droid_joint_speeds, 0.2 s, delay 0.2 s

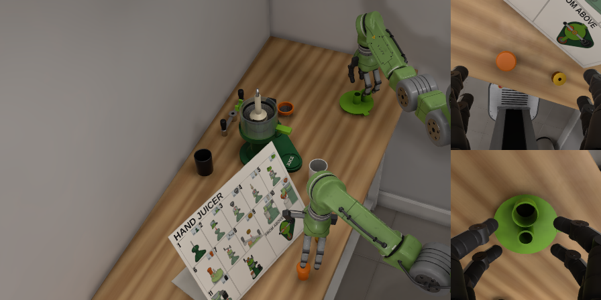R joints 62 24 45 34 134 129 -51, 341 -678 88, 0 0 -100, -55 83 0, 62, tips 18 -39 147, 18 40 147, -18 39 147, -18 -38 147. L joints -23 -28 85 60 128 140 -115, 455 27 145, 13 -9 -99, 8 -99 10, 126, tips 18 74 147, 18 -74 147, -18 -74 147, -18 74 147. Torso joints 764. Base. Camera 393 993 1572, 18 -65 -74, -98 -19 -8

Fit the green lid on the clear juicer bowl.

[0.00, 0.02, -0.03, -0.01, 0.01, -0.02, 0.01, 0.50, 0.000, 0.000, 0.000, 0.000, 0.000, 0.000, 0.000, 0.000, 0.000, 0.000, 0.000, 0.000, -0.01, 0.01, 0.00, -0.01, 0.00, 0.00, 0.00, 0.00, 0.000, 0.000, 0.000, 0.000, 0.000, 0.000, 0.000, 0.000, 0.000, 0.000, 0.000, 0.000, 0.000, 0.000, 0.000, 0.00]
